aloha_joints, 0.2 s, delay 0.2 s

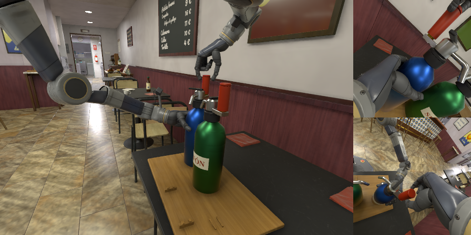R joints 2 84 -75 18 111 -92 -95, 612 -41 353, 0 1 -100, -36 93 0, 20, tips 15 22 124, 15 72 125, 6 43 74, -10 41 66, -21 39 59. L joints -13 30 19 34 85 -60 -34, 560 -55 173, -18 -96 -21, -98 18 0, 87, tips 15 8 123, 21 -94 125, 4 -94 127, -13 -94 123, -28 -93 108. Torso joints 715. Base. Camera 33 -382 409, 73 61 -32, 65 -76 2
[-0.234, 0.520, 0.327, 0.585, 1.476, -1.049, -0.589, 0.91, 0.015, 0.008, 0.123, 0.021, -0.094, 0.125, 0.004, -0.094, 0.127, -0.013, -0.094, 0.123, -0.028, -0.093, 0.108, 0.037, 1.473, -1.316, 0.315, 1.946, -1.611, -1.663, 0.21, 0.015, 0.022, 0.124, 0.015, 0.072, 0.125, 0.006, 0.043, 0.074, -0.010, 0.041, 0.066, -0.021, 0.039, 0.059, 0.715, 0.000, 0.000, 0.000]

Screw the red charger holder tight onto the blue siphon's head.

[-0.234, 0.520, 0.327, 0.586, 1.475, -1.049, -0.587, 0.74, 0.012, -0.040, 0.123, 0.021, -0.077, 0.126, 0.005, -0.070, 0.123, -0.012, -0.086, 0.123, -0.026, -0.086, 0.110, 0.079, 1.463, -1.316, 0.402, 1.937, -1.565, -1.578, 0.16, 0.015, 0.024, 0.124, 0.015, 0.067, 0.126, 0.006, 0.043, 0.074, -0.010, 0.041, 0.066, -0.021, 0.040, 0.059, 0.715, 0.000, 0.000, 0.000]
